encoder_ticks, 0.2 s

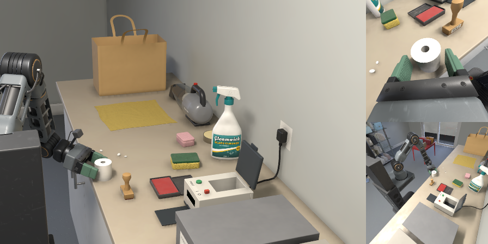R joints 26 41 120 -78 75 -20, 302 -317 35, -51 -80 -31, -84 54 1, 74. Torso joints 521. Camera -1271 -56 876, 87 -31 -39, -32 -95 3
2346,2510,3414,1162,2902,1816,74,521

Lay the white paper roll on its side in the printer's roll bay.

2356,2515,3414,1150,2897,1821,74,521
